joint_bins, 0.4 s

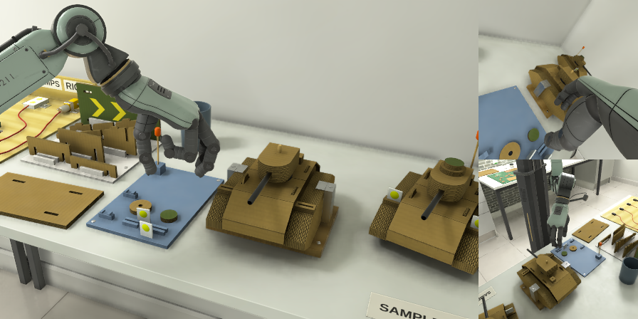R joints 55 4 113 -18 -83 28, 331 -445 963, 1 -2 -100, 7 -100 2, 64, tips 19 15 149, 31 98 150, 8 98 150, -13 49 80. Torso joints 759. Camera -388 -559 1354, 88 1 -47, 2 -100 2

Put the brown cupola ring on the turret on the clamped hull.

110 103 128 141 155 111 142 128 128 128 128 128 128 128 128 128 128 128 128 128
